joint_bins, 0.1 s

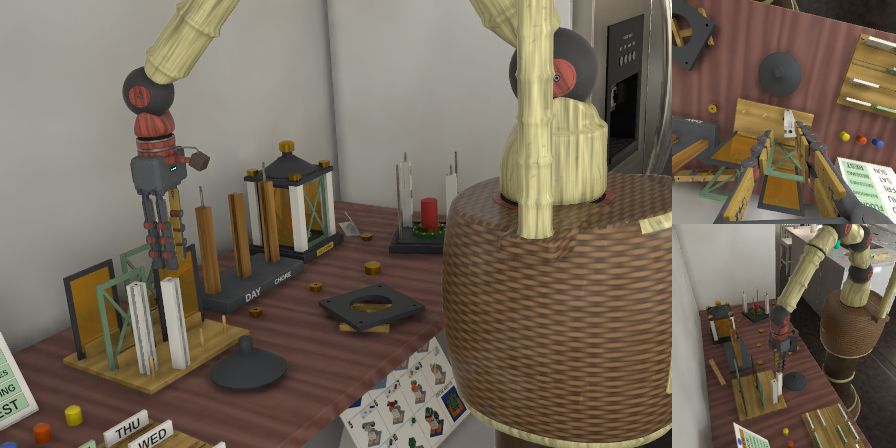R joints -28 30 27 80 -1 42 12, 593 303 224, 0 -1 -100, -30 96 -1, 35. Torso joints 425. Base. Camera -476 1175 697, 60 -74 -31, -79 -61 -7

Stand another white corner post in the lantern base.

127 129 128 127 128 129 130 67 128 128 128 128
